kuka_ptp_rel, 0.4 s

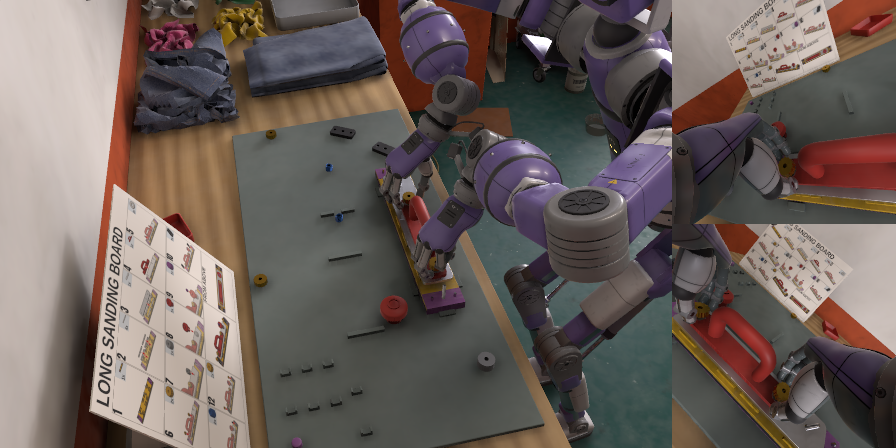R joints 137 32 -125 134 42 -66 105, 428 -50 68, 0 -1 -100, 98 22 -1, 34, tips 15 22 124, 24 70 126, 7 71 125, -10 40 64. L joints 126 40 -113 135 50 -95 127, 428 132 69, 0 -1 -100, -88 -47 1, 33, tips 15 -23 124, 24 -72 125, 6 -72 125, -10 -40 64. Torso joints 392. Base. Camera 695 855 915, -9 -71 -70, -98 19 -7

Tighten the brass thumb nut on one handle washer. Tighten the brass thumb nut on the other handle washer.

R: PTP_REL {A1 2.59, A2 5.80, A3 -3.39, A4 -2.73, A5 2.12, A6 19.82, A7 -26.00}
R: SET_ring({ring_x 0.0, ring_y -0.1, ring_z 1.0})
L: PTP_REL {A1 0.04, A2 -7.22, A3 1.50, A4 -7.58, A5 13.64, A6 -7.64, A7 20.17}
L: GRIP(32.9)
SET_torso({t1 -1.0})
